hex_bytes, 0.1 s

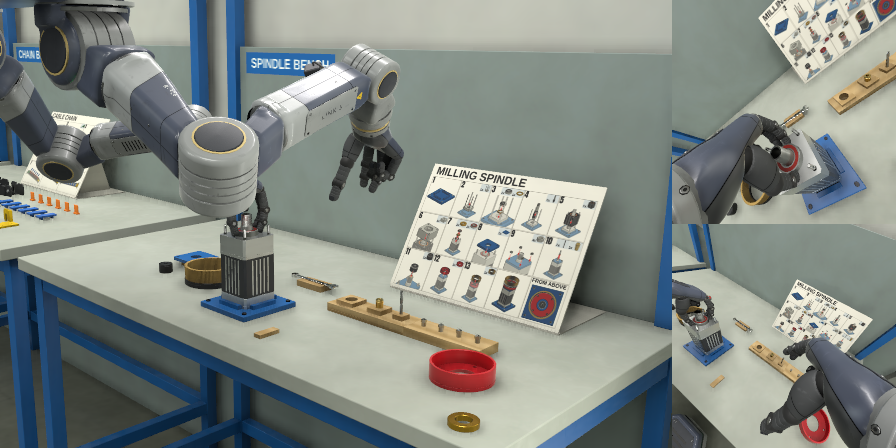R 30 230 1276, -30 94 17, 50 -1 87, 96, tips 15 -12 123, 24 106 124, 6 106 126, -10 41 66, -22 39 59. L -177 364 1562, 1 100 0, -70 0 -72, 41, tips 16 -18 124, 24 -74 126, 6 -74 125, -10 -43 56, -22 -42 51. Base. Camera 1382, 0 22 98, 100 -1 0

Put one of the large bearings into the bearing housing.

80080080080080080000080080080080080080080080080080080080080080080080080080080080080087D8008148028017EA8018007EB801800800800800800800800800800
